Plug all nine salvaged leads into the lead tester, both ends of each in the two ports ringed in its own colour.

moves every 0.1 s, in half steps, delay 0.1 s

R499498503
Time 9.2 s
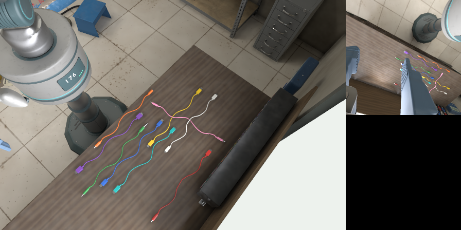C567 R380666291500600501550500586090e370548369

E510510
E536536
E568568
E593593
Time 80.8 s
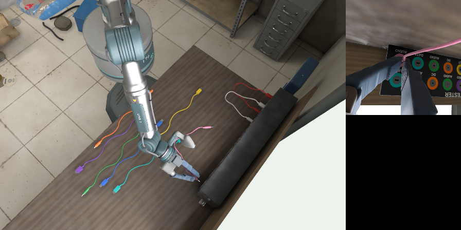C567 R529750282575546453558488580007e465643368

hold
hold
hold
hold
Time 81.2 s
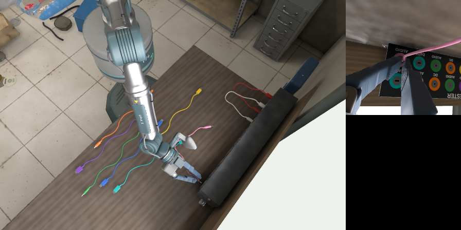C567 R530750282575546452558488580007e465644368

hold
R502498501
R504498498500500503500
R508498497
R508496497
R507496495
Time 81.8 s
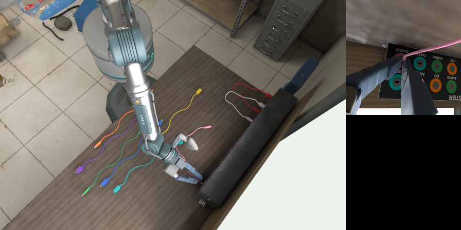C567 R531751281574547453558489580007e466644368

R508494494
R510496495
R510496495
hold
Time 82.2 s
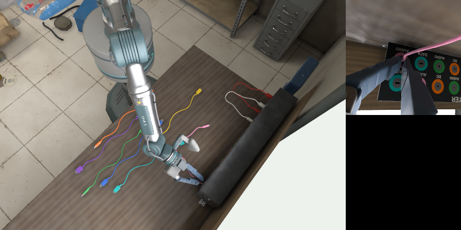C567 R533750279574547453559488580006e467646367

hold
hold
hold
R503496500499500499510
hold
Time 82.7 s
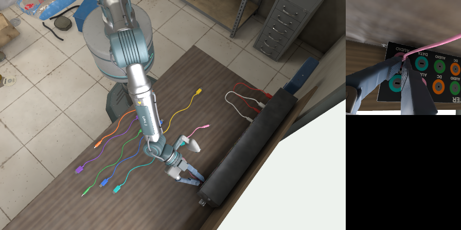C567 R533750279574547453558488580006e467646367

hold
hold
R497498506499502501500
R492506512492510509500
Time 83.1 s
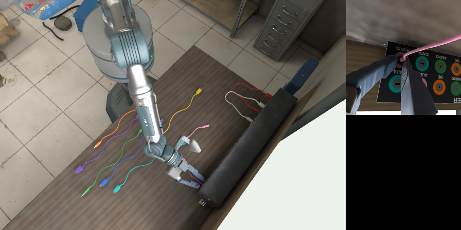C567 R533751279574547452559489580016e468646368

R489514517487516518500
R490516513490512516500
R496514504496506507500
R496510498
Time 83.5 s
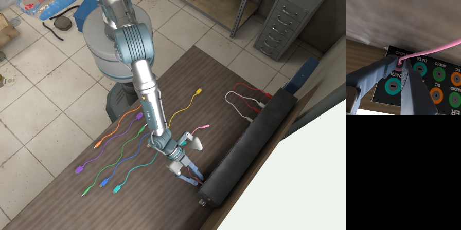C567 R532754281565550443566500575016e471644369

R497500500500500500484
R498494501
hold
hold
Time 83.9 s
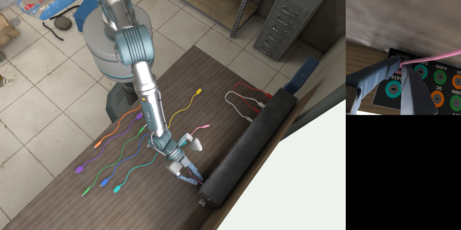C567 R531755280565550443566500575008e471644369

hold
hold
hold
R504496499504500505500
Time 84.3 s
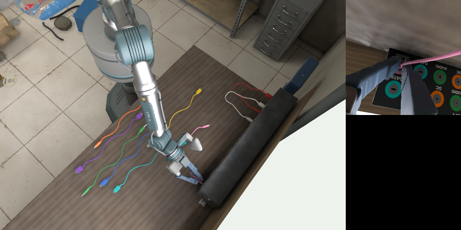C567 R531755280565550443566500576008e471644369

R509496495508500509500
R514494488
R518496484501500504500
R521496482
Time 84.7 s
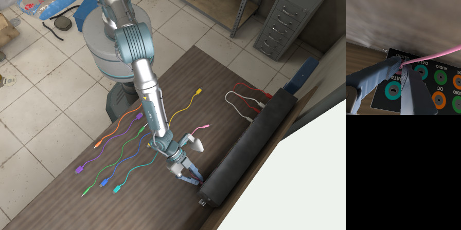C567 R532755279563556446565500576008e472644370

R523494483499502498500
R526494481497502497500
R527494479496500495500
hold
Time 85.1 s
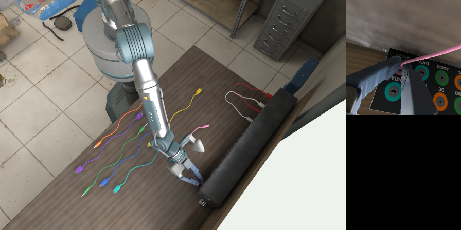C567 R532755279563555446566500576007e472645369

R525494480495500497500
R518494487
R509494495
R503494500
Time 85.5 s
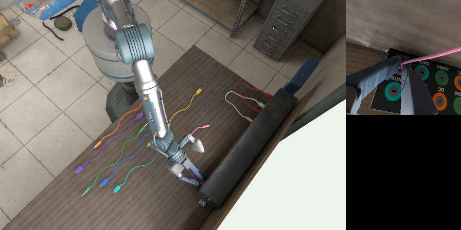C567 R532755279564554445565500576007e472644369

R498494504
R500494506
hold
hold
